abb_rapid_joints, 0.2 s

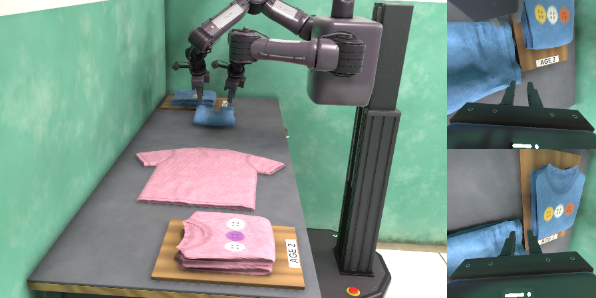R joints 119 12 -141 81 -76 25 -36, 544 -248 858, -5 -42 -91, 4 -91 41, 24. L joints 91 -9 -93 80 -61 -5 166, 416 -252 857, 12 -43 -89, -25 -88 40, 24. Torso joints 619. Base. Camera 357 1507 1317, 4 -93 -37, -100 -6 3
T_ROB_R: MoveAbsJ [118.8,12.0,-140.7,81.3,-76.2,24.7,-35.7], vmax, fine, tool0;
T_ROB_R: g_MoveTo 23.9;
T_ROB_L: MoveAbsJ [91.4,-9.4,-92.8,80.4,-61.3,-5.2,165.7], vmax, fine, tool0;
T_ROB_L: g_MoveTo 24.0;
Set_torso [618.6];
Set_base [0.0,0.0,0.0];

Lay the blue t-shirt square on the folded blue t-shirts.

T_ROB_R: MoveAbsJ [118.7,11.9,-140.7,81.2,-76.2,24.7,-35.8], vmax, fine, tool0;
T_ROB_L: MoveAbsJ [91.4,-9.3,-92.7,80.3,-61.4,-5.1,165.6], vmax, fine, tool0;
Set_base [-0.1,0.0,0.0];
